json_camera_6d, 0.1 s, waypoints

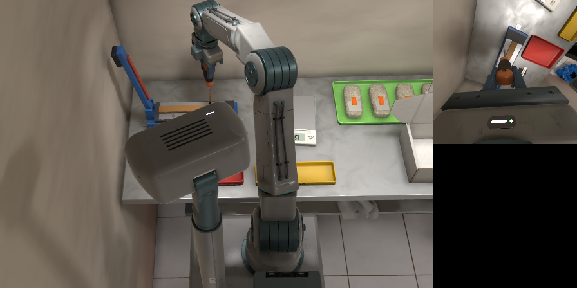R -27 -224 1589, 0 54 84, 47 74 -48, 31. Base. Camera 2315, -3 -54 -84
{"arm": {"position": [-0.027, -0.224, 1.589], "rotation": [0.884, -0.392, 0.254, 0.467, 0.742, -0.481], "gripper": 0.031}, "base": [0.000, 0.000, 0.000]}

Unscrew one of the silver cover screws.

{"arm": {"position": [-0.024, -0.222, 1.592], "rotation": [0.178, -0.818, 0.547, 0.984, 0.130, -0.125], "gripper": 0.022}, "base": [0.000, 0.000, 0.000]}
